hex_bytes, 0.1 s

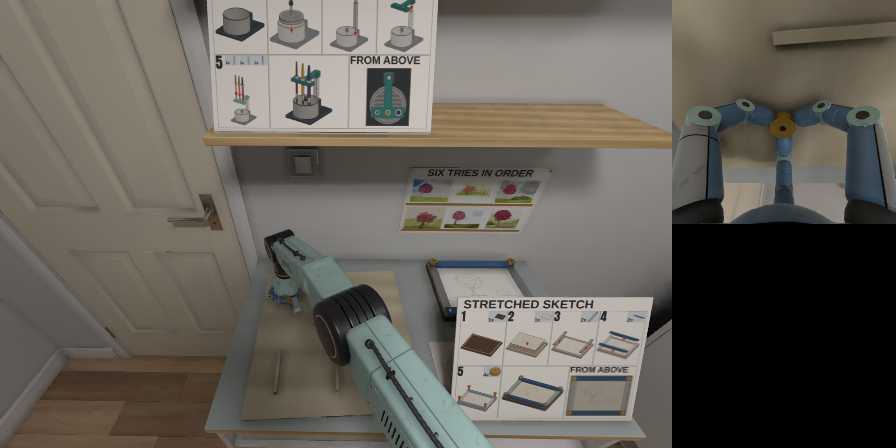R -144 763 547, -1 100 1, -52 1 -85, 24, tips 0 -21 132, 17 10 132, -16 10 131. Base. Camera 771, 0 63 78, 100 0 0

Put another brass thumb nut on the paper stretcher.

800800800800800800F5E8008187F27F27F37E680C7FE7E7800800800
